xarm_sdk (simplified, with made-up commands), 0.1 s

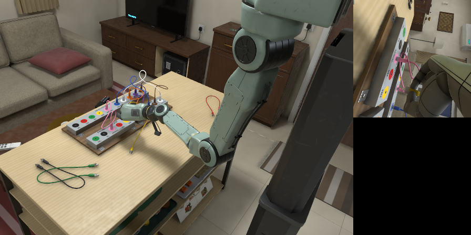R 697 -156 115, 73 -51 -46, 61 79 10, 0, tips 23 42 129, 25 66 131, 8 54 76, -14 52 67. Base. Camera -118 680 931, 43 -69 -58, -81 -58 9
arm.set_servo_cartesian([697.1, -156.4, 115.5, 168.3, 61.8, 132.0])
arm.set_gripper_position(0)
arm.move_thumb(23.1, 41.8, 128.8)
arm.move_index(24.6, 66.4, 130.7)
arm.move_middle(7.9, 54.1, 76.0)
arm.move_ring(-13.8, 52.2, 66.8)
base.move(0.0, 0.0, 0.0)

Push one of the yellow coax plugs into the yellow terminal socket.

arm.set_servo_cartesian([700.3, -157.7, 116.2, 169.3, 62.9, 133.0])
arm.set_gripper_position(4)
arm.move_thumb(23.6, 49.8, 124.8)
arm.move_index(26.1, 58.9, 126.7)
arm.move_middle(7.9, 54.2, 76.1)
base.move(-0.1, 0.0, 0.0)
